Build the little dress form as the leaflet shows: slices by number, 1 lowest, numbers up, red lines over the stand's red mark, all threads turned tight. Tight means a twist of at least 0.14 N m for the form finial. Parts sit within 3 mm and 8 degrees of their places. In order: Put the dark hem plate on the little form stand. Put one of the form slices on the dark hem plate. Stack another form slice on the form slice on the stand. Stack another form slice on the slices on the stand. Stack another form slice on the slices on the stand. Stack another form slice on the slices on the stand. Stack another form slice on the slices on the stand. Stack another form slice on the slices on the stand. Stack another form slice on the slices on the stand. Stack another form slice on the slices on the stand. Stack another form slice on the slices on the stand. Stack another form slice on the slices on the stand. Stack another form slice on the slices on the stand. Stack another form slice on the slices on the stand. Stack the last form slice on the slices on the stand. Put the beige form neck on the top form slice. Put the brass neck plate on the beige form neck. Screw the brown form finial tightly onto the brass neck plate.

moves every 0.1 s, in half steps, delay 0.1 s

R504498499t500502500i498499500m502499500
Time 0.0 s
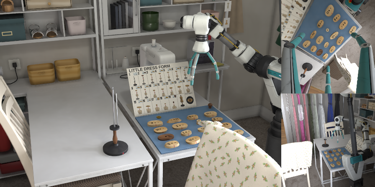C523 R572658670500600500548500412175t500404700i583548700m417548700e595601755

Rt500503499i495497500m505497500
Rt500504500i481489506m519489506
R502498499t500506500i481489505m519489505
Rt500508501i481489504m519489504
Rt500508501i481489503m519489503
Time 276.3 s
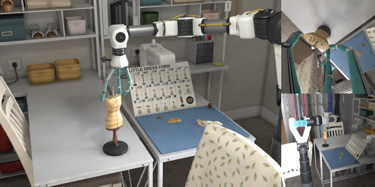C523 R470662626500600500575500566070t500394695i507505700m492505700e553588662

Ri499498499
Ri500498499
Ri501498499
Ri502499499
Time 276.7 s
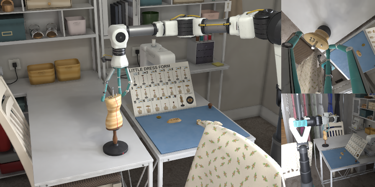C523 R470662626500600500575500566069t500395696i507504700m492505700e553588662

R502498496
hold
Ri499499500
Ri497499501
Rm500498500
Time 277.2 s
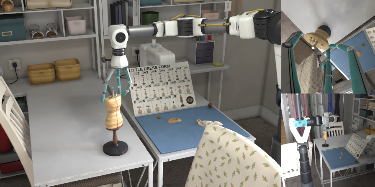C523 R470662625500600500575500566070t500395696i509505699m492505700e552588662

Ri497499500
Ri497499499
R504490499i497498498m502498499
R504478499i499498499m503498499
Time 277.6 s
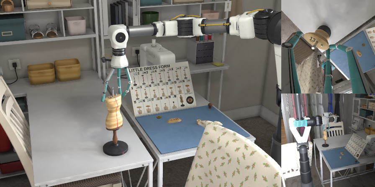C523 R470662625500600500575500566070t500395696i507505700m491504700e552588662

R506456501i500498499m504498499
R504430499i502498499m505498498
R504412499
R503402498i500501501m498501501
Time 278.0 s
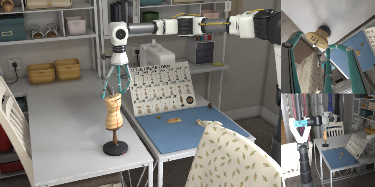C523 R470657626499600500575500566067t500395696i507503699m495503699e553586662

R504412499t500502501
R504428499
R504452499t500502501
hold
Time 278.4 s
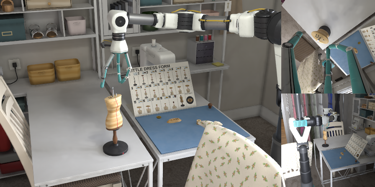C523 R470643626499600500575500566067t500396697i507504700m493504700e552581662

Rt500501500
hold
R503496498
hold
Rt500502501
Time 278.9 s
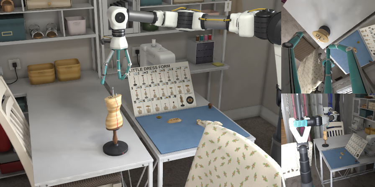C523 R470640626500600500575500566066t500398697i507504700m493504700e552580662

Rt500505502
Rt500508503
Rt500508503
Rt500508503
Rt500508503
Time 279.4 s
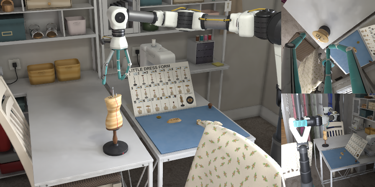C523 R470640626500600500575500566060t500407701i507504700m493504700e552580662

Rt500506502
hold
Rt500502500
hold
Rt500502500
Rt500503500
hold
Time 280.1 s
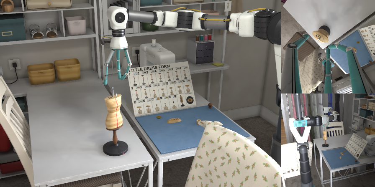C523 R470640626500600500575500566053t500417703i507504700m493504700e552580662

Rt500503501
Rt500503501
R510496505t500503500
R521496515499496498500
R542496535499488498500t500502500
R565494560500480500500t500503500
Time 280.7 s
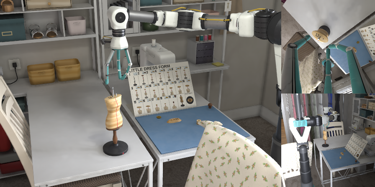C523 R471640626500600500575500567050t500422704i507504700m493504700e552580663

R588498584500470500500t500503500
R606506601500464500500t500503500
R615524607499460498500t500503500
R616542608499456498500t500503500
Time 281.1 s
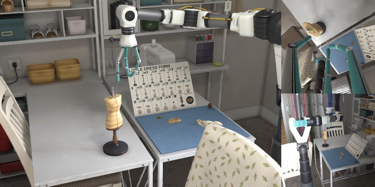C523 R482640638499600500565500576048t500426704i507504700m493504700e563580676

R613562603499456498500t500503500
R606580598499456498500t500503500
R598598592499456498500t500503500
R589612583500456500500t500503500
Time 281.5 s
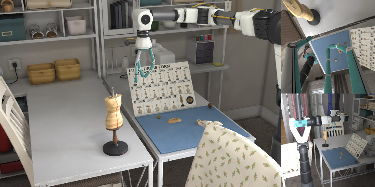C523 R500650655500600500544500590045t500430704i507504700m493504700e582578691

R583622577500458500500t500503500
R581626574500460500500t500503500
R578626573500460500500
R578628573500460500500t500502500
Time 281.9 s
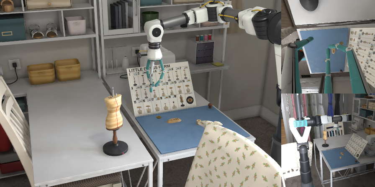C523 R513669668500600500522500598043t500434704i507504700m493504700e596575698

R578628573498460501500t500502500
R578628573498460501500
R577630571500460500500t500502500e512508507
R577630571500458500500t500502500
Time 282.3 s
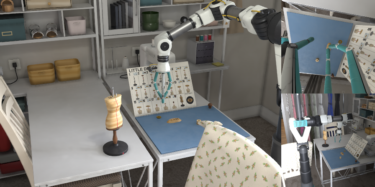C523 R526690680500600500500500600041t500436704i507504700m493504700e601573700

R571628566500460500500t500502500
R560620556501462502500t500501499
R545604540501470502500t500501499
R527580523501476502500t500502499
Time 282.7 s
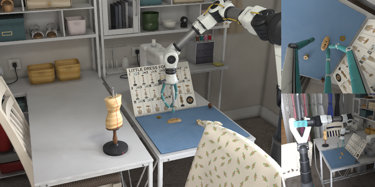C523 R537711691501600499477501597039t500438703i507504700m493504700e601575700

R514552510t500503500
Rt500504500
R504508499
R505500497500498500500t500502499
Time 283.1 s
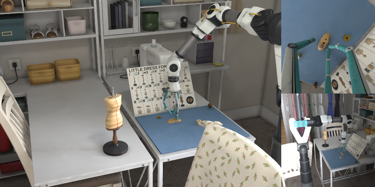C523 R540722695500600500467500595037t500442703i507504700m493504700e597580699

Rt500502499
Rt500502499
Rt500503500
Rt500503500
Rt500503499
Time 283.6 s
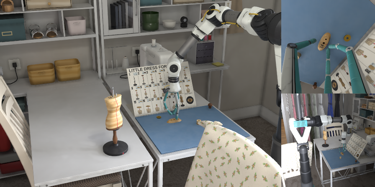C523 R540722695500600500467500594034t500446702i507504700m493504700e597580699

hold
Rt500502499
Rt500503499
Rt500503499
R502506499t500503500
R502518499t500501500
R503532498501500502500
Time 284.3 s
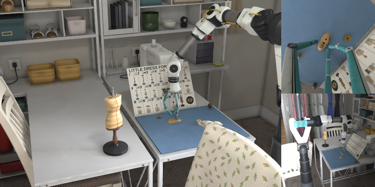C523 R540723695500600500467500594030t500453700i507504700m493504700e597580699

R503538498
R502532499
R503524498
R503512498
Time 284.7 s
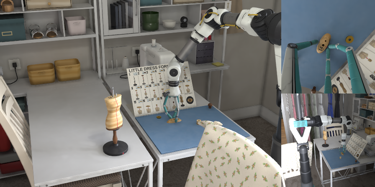C523 R540729695500600500467500594030t500453700i507504700m493504700e595584697

hold
hold
Rt500502500i497499500m503499500
Rt500505500i495497500m505497500
hold
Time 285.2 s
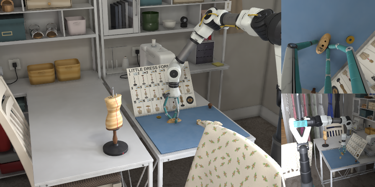C523 R540730695500600500467500594029t500453700i507504700m493504700e594585697

R502500496t500505499
Rt500505500
Rt500501500i496498499m504498499
Rt500504499i491495496m509495496
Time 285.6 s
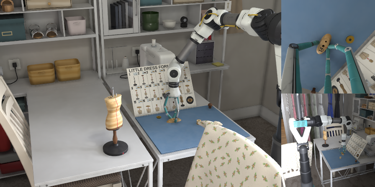C523 R540730695500600500467500594023t500459700i505503701m495503701e594585697

Rt500507499i488494495m512494495
Rt500507499i489494495
Rt500507499
R504492495
R504478495
R501460494499506498500
R499444496500514500500
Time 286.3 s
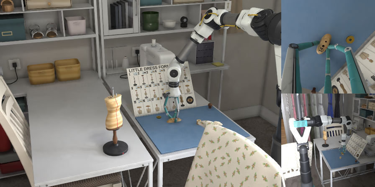C523 R540729695500600500467500594021t500460699i504502700m496502700e594584697

R490430485500530500500
R477414468500546500500
R456398447500562500500
R438386426499574498500
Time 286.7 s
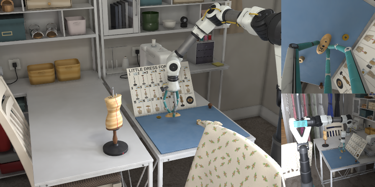C523 R538718692500600500483500599021t500460699i504502700m496502700e598579699

R423378411499582498500
R418376403499586498500
R415376402500588500500
R414376401502588499500
